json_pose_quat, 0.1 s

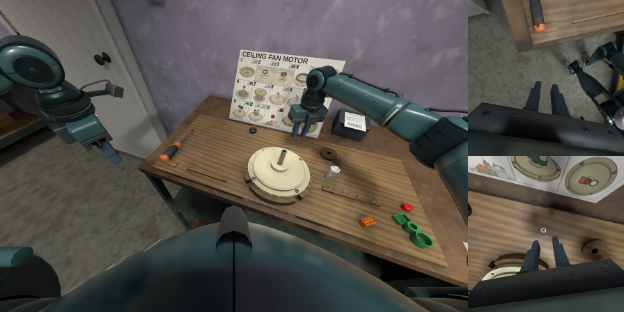R 573 -250 68, -1 1 -100, 7 -100 -1, 25. L 371 303 174, 1 0 -100, -71 -71 0, 20. Base. Head 0 48. Camera 108 0 464, 67 0 -74, 0 -100 0
{"right": {"position": [0.573, -0.250, 0.068], "rotation": [0.004, -0.999, -0.038, 0.005], "gripper": 0.025}, "left": {"position": [0.371, 0.303, 0.174], "rotation": [0.001, -0.924, 0.383, -0.002], "gripper": 0.020}, "base": [0.000, 0.000, 0.000], "head": [0.000, 0.839]}

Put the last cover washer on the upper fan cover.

{"right": {"position": [0.588, -0.246, 0.052], "rotation": [0.003, -0.997, -0.071, 0.001]}, "base": [0.000, 0.000, -0.001], "head": [-0.002, 0.837]}
